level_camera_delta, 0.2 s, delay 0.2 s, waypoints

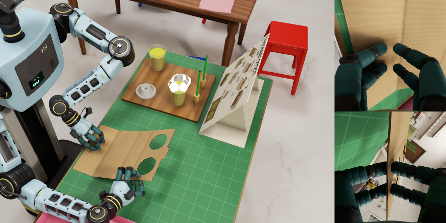R -80 1037 583, 48 23 85, -41 -80 45, 0, tips 19 -6 108, 19 8 108, -19 6 108, -19 -7 108. L -251 1104 750, 56 80 -22, 75 -60 -28, 8, tips 19 12 131, 19 -12 131, -19 -12 131, -19 12 131. Base. Camera 1125, 2 77 64, 100 -2 0

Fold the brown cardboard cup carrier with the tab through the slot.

R470457510493494465500t500505496i500492494m500493494r500508493 L500506501500501501523t500500500i500476504m500482504r500499500 B500500500
